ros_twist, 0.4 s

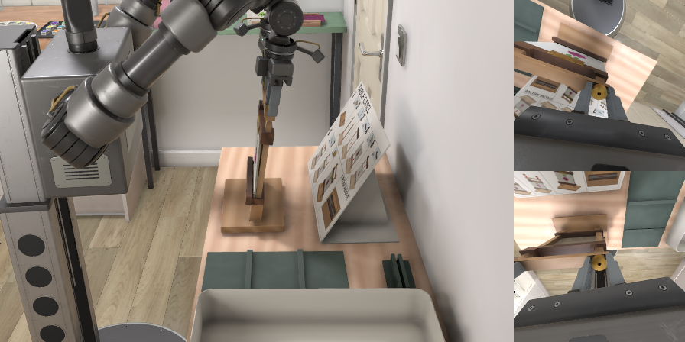R 452 -51 309, -15 1 -99, 9 -100 -2, 26. L 456 114 309, -14 1 -99, -8 100 2, 26. Base. Camera 349 -1348 840, 4 88 -47, 100 -7 -3

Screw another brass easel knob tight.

right_twist: {linear: {x: 0.000, y: 0.000, z: 0.000}, angular: {x: -0.33, y: 0.00, z: -2.11}}
right_gripper: {position: 0.022}
left_twist: {linear: {x: 0.001, y: 0.000, z: 0.000}, angular: {x: -0.29, y: 0.02, z: -2.12}}
left_gripper: {position: 0.023}
cmd_vel: {linear: {x: 0.000, y: 0.000}, angular: {z: 0.000}}
